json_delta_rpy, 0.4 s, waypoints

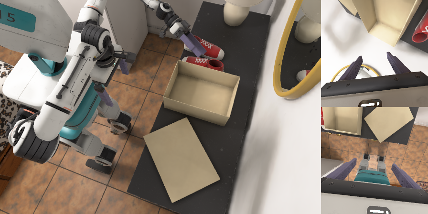R 304 15 410, 0 0 -100, 0 -100 0, 128. L 531 372 265, 85 -42 -32, 11 73 -67, 88. Camera 625 -309 1133, -18 38 -91, 94 35 -5

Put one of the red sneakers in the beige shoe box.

{"right": {"position": {"x": 0.2, "y": 0.0, "z": 0.0}}, "left": {"position": {"x": 25.8, "y": 23.2, "z": -22.9}, "rotation": {"roll": -15.7, "pitch": 11.7, "yaw": 19.0}}}
